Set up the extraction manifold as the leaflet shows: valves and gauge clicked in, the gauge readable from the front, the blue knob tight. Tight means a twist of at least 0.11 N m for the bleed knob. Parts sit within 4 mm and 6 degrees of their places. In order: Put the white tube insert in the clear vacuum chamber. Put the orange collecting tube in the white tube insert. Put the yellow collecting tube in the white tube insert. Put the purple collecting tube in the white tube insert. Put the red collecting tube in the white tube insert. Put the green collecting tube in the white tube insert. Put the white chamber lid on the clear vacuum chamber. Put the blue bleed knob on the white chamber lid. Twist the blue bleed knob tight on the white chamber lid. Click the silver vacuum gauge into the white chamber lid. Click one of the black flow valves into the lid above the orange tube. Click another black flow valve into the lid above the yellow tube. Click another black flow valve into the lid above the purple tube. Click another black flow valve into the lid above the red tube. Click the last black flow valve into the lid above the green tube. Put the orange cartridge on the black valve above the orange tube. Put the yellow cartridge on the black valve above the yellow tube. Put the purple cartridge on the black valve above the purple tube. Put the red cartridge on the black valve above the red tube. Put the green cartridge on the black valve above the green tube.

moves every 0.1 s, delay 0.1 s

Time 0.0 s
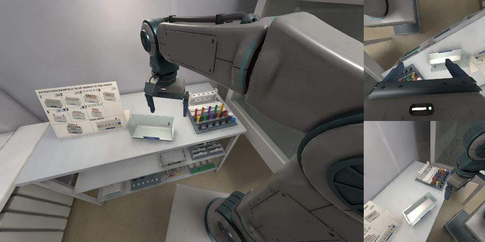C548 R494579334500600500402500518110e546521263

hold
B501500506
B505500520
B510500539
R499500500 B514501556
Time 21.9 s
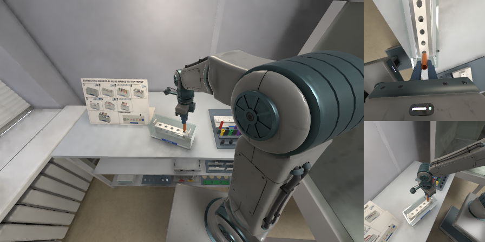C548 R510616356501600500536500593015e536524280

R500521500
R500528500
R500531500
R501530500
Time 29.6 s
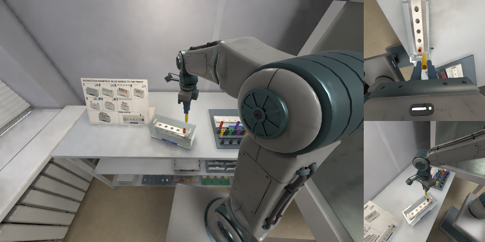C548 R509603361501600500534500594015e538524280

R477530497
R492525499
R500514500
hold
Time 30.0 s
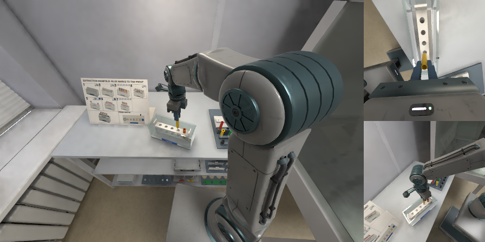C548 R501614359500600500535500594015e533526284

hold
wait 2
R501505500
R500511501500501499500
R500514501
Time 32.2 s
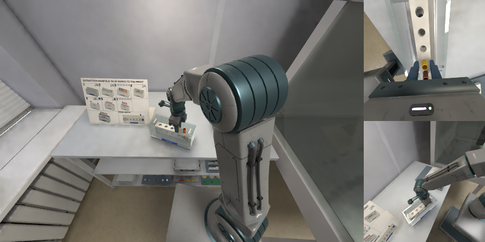C548 R501636360500600500536500593028e526529291

R503474500
R513466501
R527467504500499500500
R545477507500495500500
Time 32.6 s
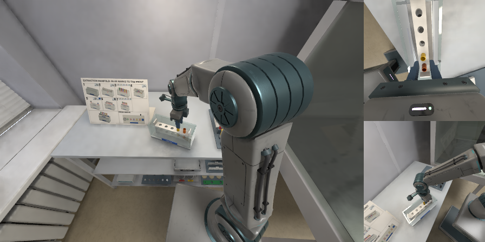C548 R504625360500600500536500593028e530527288

R558488508500492500500
R564498508500491500500
R565502508499492500506
R565504508500492499500
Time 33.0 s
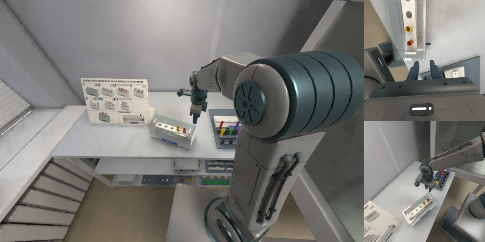C548 R528621363500600500525500597032e537525285

R565505508500492499500
R565505508500492500500
R565505509500493500500
R565506509500492499500
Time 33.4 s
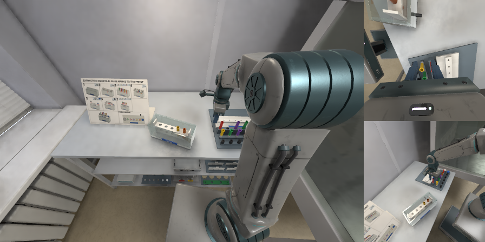C548 R555623366500600500514500599034e543526288

R564506508500492499500
R561507507500492500500
R554509507500493500500
R539510505
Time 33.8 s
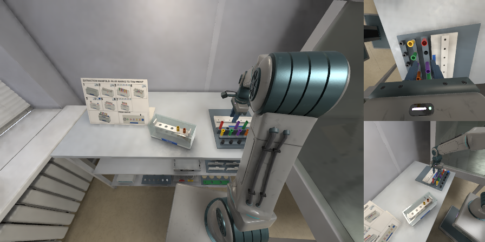C548 R580625370500600500503500600034e548528296

R524509503500498499500
R511505501
hold
hold
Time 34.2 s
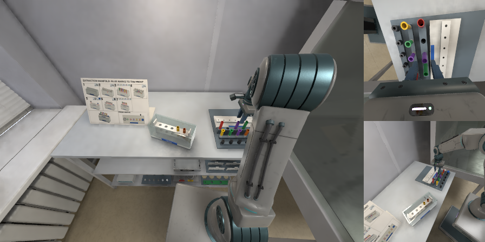C548 R589628371500600500500500600034e552531302

R499500500
hold
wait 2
R500510500
R500519500
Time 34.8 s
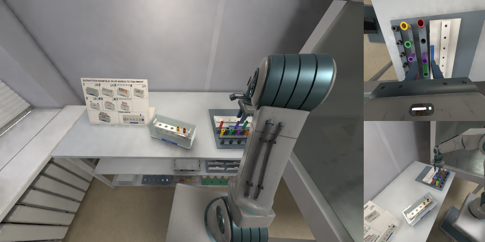C548 R589628371501600500500500600034e552531302

R501522500
R500517500501500501500
R500510500
hold
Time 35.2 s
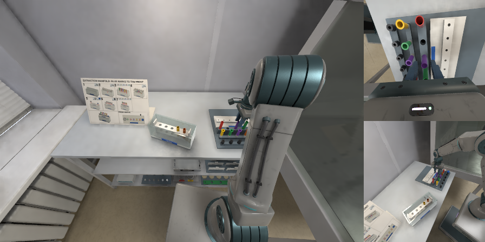C548 R589636371500600500500500600034e552533305

hold
R500499499500500500466
hold
hold
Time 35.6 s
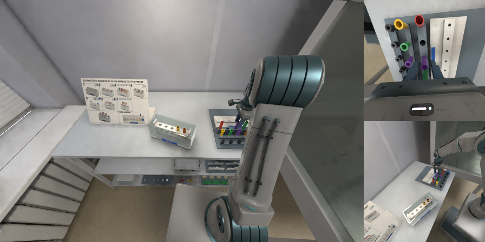C548 R589637371500600500500500600028e553533305

hold
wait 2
R500486500
R500471501
R500456500
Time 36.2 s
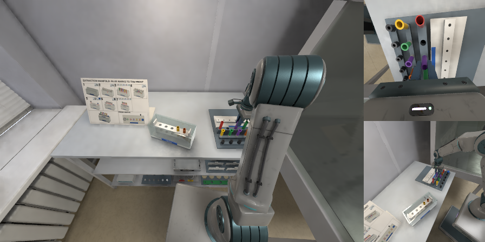C548 R589635370500600500500500600015e552532304

R497450500
R485451499
R470458498500502500500
R453470497499505500500
